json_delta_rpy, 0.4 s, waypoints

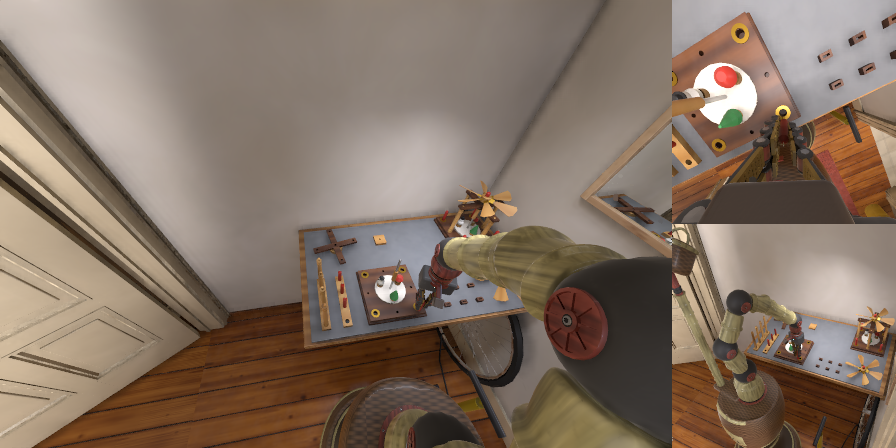R 390 -92 100, 1 -1 -100, -26 -97 0, 12. Base. Camera 53 193 826, 69 1 -72, 2 -100 0

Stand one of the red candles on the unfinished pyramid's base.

{"arm": {"position": {"x": 15.9, "y": -4.5, "z": -8.9}, "rotation": {"roll": 0.0, "pitch": 0.1, "yaw": 0.0}, "grip": 0.00}, "base": {"forward": 0.4, "left": 0.3, "turn_left": 0.0}}
